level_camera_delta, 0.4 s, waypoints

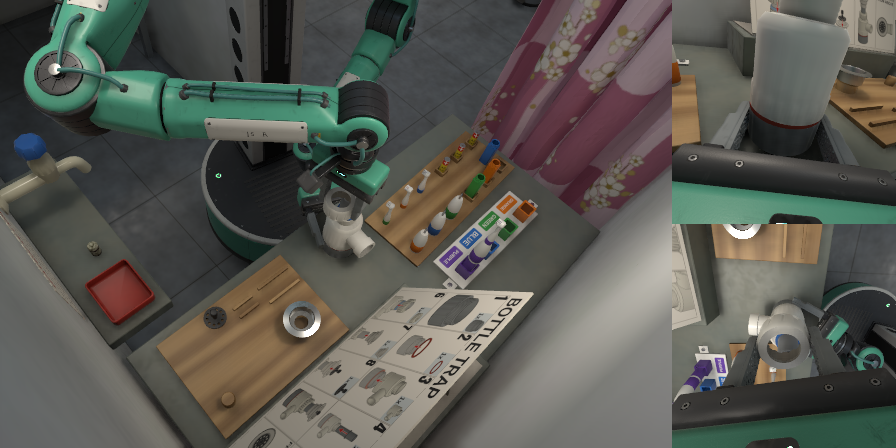R 87 685 438, -1 100 -1, -83 0 55, 53. L 107 875 475, 31 9 -95, -95 -1 -31, 71. Base. Camera 1696, 10 86 50, 99 -11 0

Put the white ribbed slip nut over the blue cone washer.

R520507529500500500494 L500500500500500500494 B500500500
